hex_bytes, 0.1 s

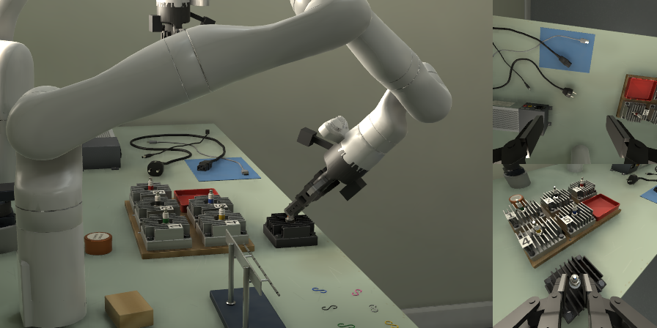R 103 440 1437, -63 72 29, 42 1 91, 23. L -163 251 1877, 0 100 0, 35 0 -94, 85. Camera 511, 0 25 97, 100 -1 0

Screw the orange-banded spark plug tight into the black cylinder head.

81A80680C85B6D378CBAE800801800800800800000
